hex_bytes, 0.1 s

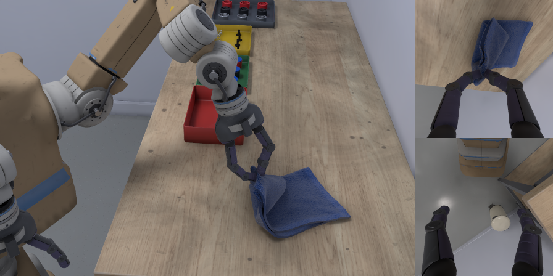R -301 635 487, 0 100 0, 78 0 63, 126, tips 0 -74 146, 0 74 147. L 95 587 710, 34 94 -8, 87 -28 41, 0, tips 0 7 145, 0 -10 146. Camera 1603, 0 58 81, 100 0 0

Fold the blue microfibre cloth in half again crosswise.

8008008008008008000008008008008008008008087977FB82182676EFFF800800800800800800
